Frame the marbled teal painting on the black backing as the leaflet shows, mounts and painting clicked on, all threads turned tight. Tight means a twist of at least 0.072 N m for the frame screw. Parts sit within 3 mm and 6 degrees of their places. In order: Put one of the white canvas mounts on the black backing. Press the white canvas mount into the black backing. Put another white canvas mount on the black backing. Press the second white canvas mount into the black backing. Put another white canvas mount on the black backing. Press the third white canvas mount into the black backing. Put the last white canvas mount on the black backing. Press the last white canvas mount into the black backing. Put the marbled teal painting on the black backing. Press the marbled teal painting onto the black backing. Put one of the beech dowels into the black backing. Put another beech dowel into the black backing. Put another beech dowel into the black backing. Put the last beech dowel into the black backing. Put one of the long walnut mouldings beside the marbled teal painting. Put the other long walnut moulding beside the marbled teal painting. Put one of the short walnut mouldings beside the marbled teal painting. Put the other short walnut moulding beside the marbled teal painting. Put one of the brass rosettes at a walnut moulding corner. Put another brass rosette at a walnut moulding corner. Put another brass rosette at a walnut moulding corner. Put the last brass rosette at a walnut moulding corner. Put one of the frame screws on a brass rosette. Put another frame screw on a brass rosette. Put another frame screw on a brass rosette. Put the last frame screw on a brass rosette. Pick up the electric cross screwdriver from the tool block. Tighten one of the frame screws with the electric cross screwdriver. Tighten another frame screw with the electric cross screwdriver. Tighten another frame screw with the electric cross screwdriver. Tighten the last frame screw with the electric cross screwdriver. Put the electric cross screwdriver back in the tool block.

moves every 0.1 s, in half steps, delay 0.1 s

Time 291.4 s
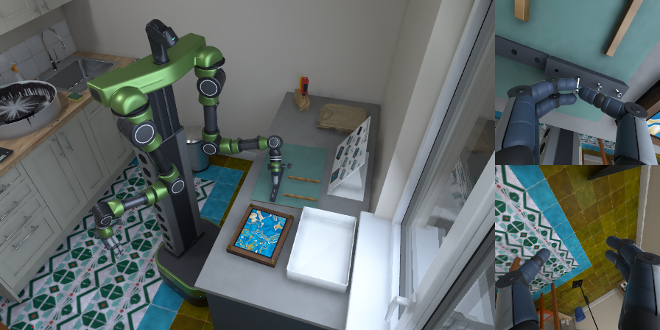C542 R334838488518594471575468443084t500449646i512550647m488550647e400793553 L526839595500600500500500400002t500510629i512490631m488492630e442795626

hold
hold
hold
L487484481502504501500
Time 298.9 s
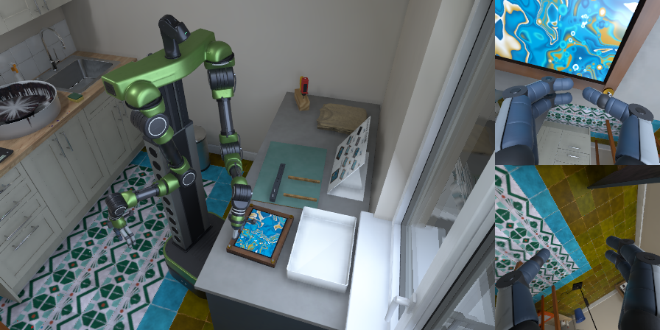C542 R350837507518594471575468443084t500449646i512550647m488550647e416792571 L482838516497599512474510404012t500515629i512486631m488486631e472790611

B503561501
B503556501
B502547500
B501535500
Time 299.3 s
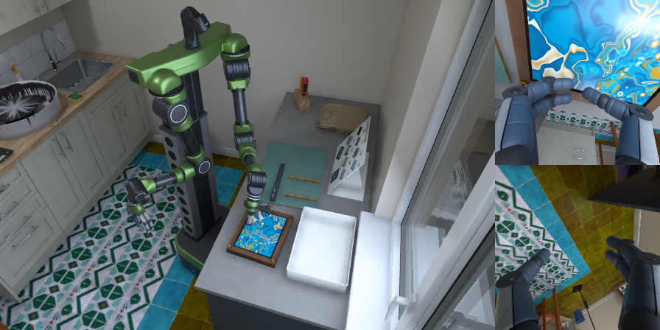C542 R366837525517594470576468443084t500449646i512550647m488550647e431793589 L498838534497599511474510404012t500515629i512486631m488486631e487789628

B501521500
hold
hold
hold
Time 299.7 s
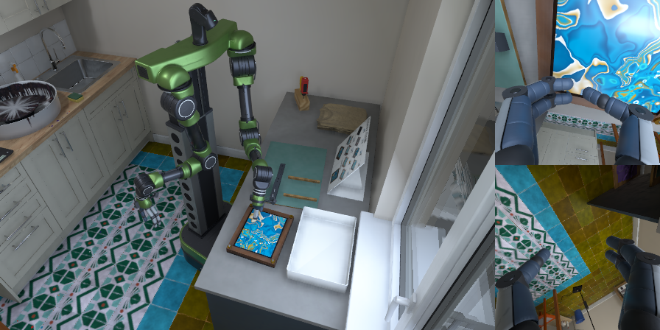C542 R369838529518594470576468443084t500449646i512550647m488550647e434793593 L501838538497599511474510404012t500515629i512486631m488486631e491789632

hold
hold
hold
L513498528498500499500t500501500i500499500m500499500
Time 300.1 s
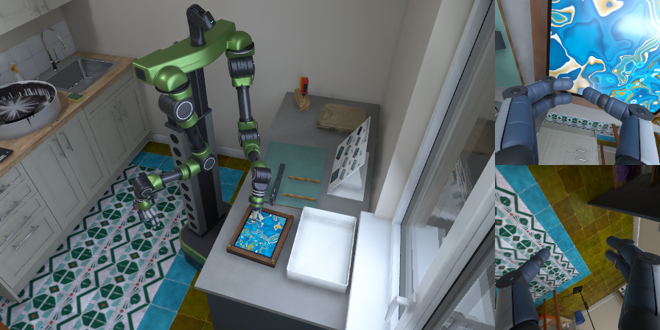C542 R369838528518594471576468443084t500449646i512550647m488550647e434793593 L501838538497599512474510404012t500515629i512486631m488486631e491789632

L522498552496500498500
L536498583494500499500
L545498605492500498500
L554498620492500498500
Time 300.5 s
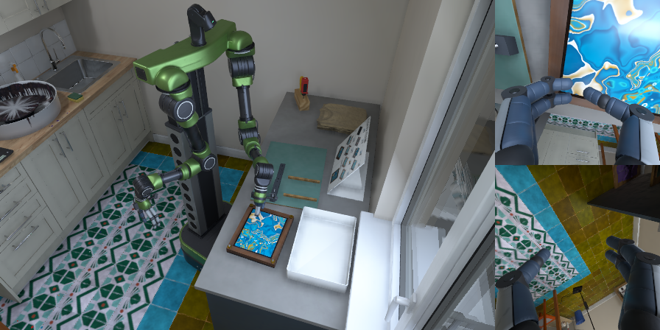C542 R369838528518594471576468443084t500449646i512550647m488550647e434793593 L505837547497600509474508404014t500516629i512485631m488485631e490793643

L557500628493500497500
L557500628493500497500
L556500626493500497500
L554500625493500497500
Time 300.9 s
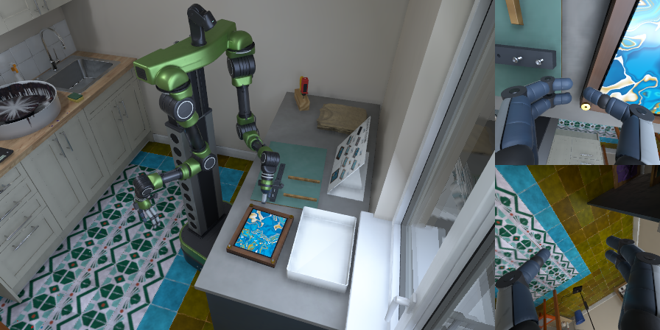C542 R369838528518594471576468443084t500449646i512550647m488550647e434793593 L515838567499600504474504403014t500516629i512485631m488485631e487795660

L552500620495500497500
L545500605495502497500
L537500586
L524500558496500498500
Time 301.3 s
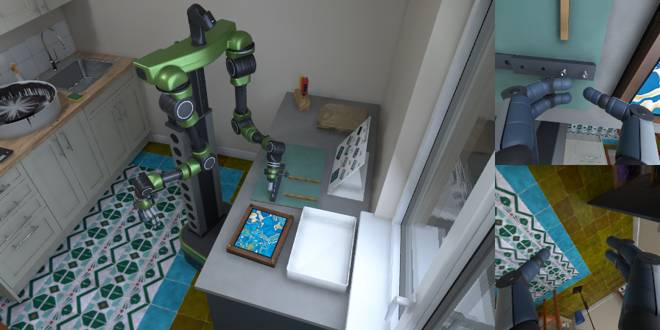C542 R369838528518594471576468443084t500449646i512550647m488550647e434793593 L522838584500600501474500404014t500516629i512485631m488485631e480795672

hold
hold
hold
hold
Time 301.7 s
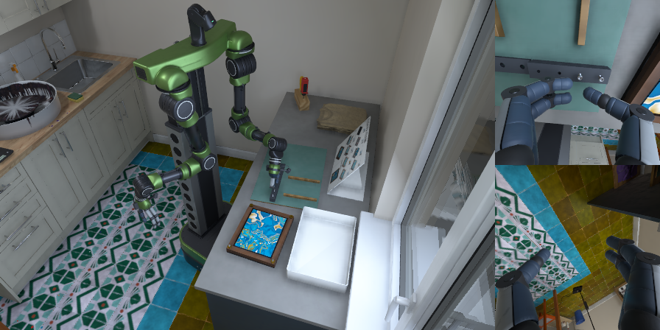C542 R369838528518594471576468443084t500449646i512550647m488550647e434793593 L524838587500600500474500403014t500516629i512485631m488485631e478795674

L500514500
L499530497
L497544496
L497548496502502501500
L496542498
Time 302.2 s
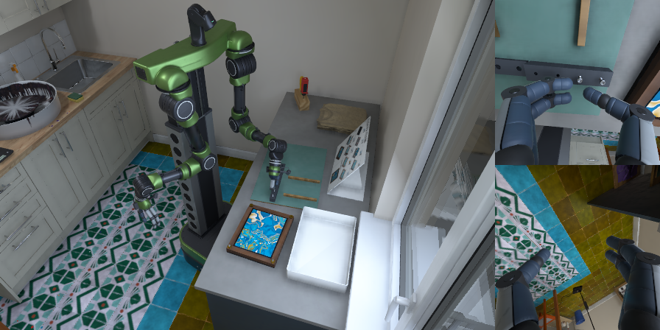C542 R369838528518594471576468443084t500449646i512550647m488550647e434793593 L524842587500600500474500403014t500516629i512485631m488485631e478795674

L498534499
L500522500
hold
hold
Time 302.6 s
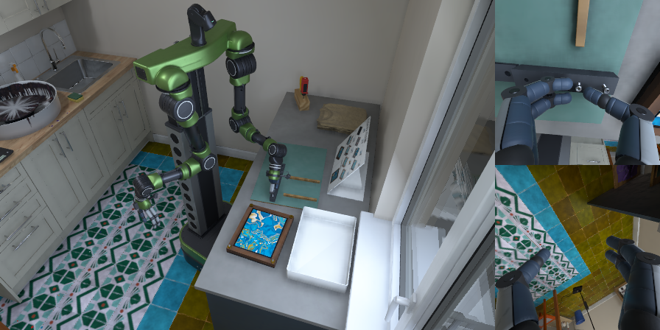C542 R369838528518594471576468443084t500449646i512550647m488550647e434793593 L524847587500600501473501404014t500516629i512485631m488485631e479795673

L499500502
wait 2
Lt500495500i500505500m500505500
hold
Lt500495500i500505500m500505500
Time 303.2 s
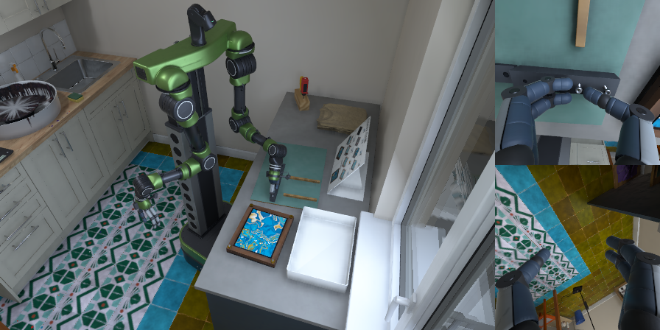C542 R369838528518594471576468443084t500449646i512550647m488550647e434793593 L524848587500600501473501404010t500514629i512487631m488487631e479795674

Lt500495500i500505500m500505500
Lt500495500i500505500m500505500
Lt500501500i500500499m500505500
Lt500500499i500501499m500500499
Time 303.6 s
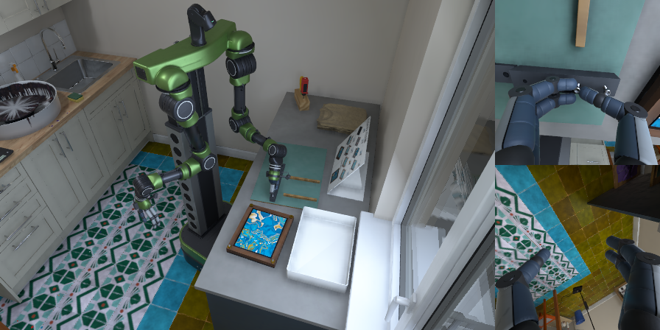C542 R369838528518594471576468443084t500449646i512550647m488550647e434793593 L524848587500600501473501404001t500510630i512491631m488493631e479795674

hold
L499490502i500501500
L500474500
L500454500
